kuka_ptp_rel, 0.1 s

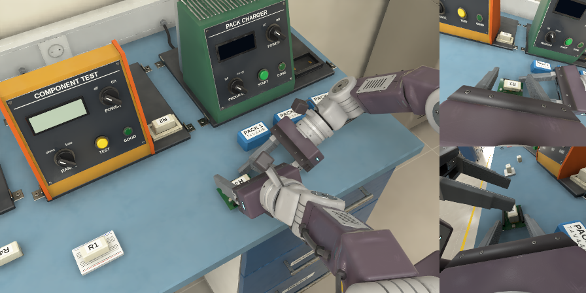R joints -3 36 99 69 67 51, 458 59 19, 0 86 -51, 100 0 0, 59. L joints -25 -6 141 72 -21 124, 459 100 78, 82 -1 -58, -1 -100 0, 71. Torso joints 427. Camera 48 388 793, 53 -32 -78, -51 -86 0

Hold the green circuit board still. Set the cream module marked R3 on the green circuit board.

R: GRIP(79.6)
L: PTP_REL {A1 2.11, A2 -2.78, A3 0.29, A4 3.22, A5 1.39, A6 -4.50}
L: GRIP(79.7)
